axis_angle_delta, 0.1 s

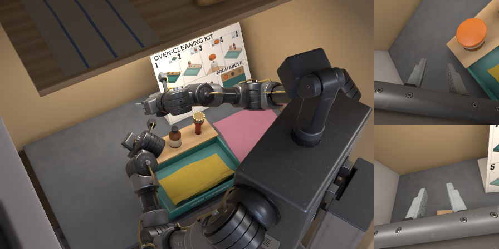R 646 -111 1095, 78 -8 -62, -24 -95 -19, 40. L 609 17 992, 59 -18 -78, -80 -21 -56, 40. Base. Camera -112 699 2306, 37 -52 -77, -81 -59 1

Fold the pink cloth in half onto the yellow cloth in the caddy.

right position: 2.2 -3.3 -1.5; rotation: 0.58 0.25 -0.77 23.1
left position: 0.0 0.0 0.0
base: 0.0 0.0 0.0
